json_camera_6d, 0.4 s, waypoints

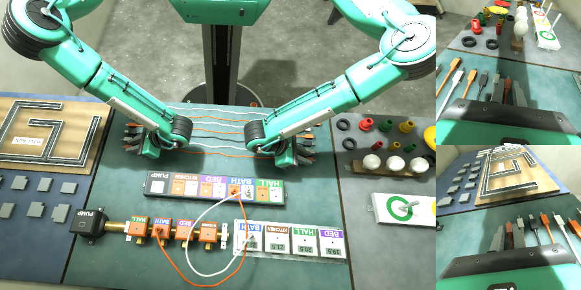R -278 4 806, -82 20 54, 7 -90 44, 19. L 277 40 783, 82 31 49, -7 90 -44, 19. Base. Camera 747, 0 -44 -90
{"right": {"position": [-0.278, 0.004, 0.806], "rotation": [-0.570, -0.399, -0.719, 0.072, -0.895, 0.439], "gripper": 0.019}, "left": {"position": [0.277, 0.040, 0.783], "rotation": [0.573, -0.319, -0.755, -0.075, 0.897, -0.436], "gripper": 0.019}, "base": [0.000, 0.000, 0.000]}

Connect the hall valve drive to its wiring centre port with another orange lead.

{"right": {"position": [-0.284, 0.007, 0.815], "rotation": [-0.570, -0.398, -0.719, 0.071, -0.895, 0.440], "gripper": 0.019}, "left": {"position": [0.283, 0.044, 0.791], "rotation": [0.573, -0.319, -0.755, -0.076, 0.896, -0.437], "gripper": 0.019}, "base": [0.000, 0.000, 0.000]}
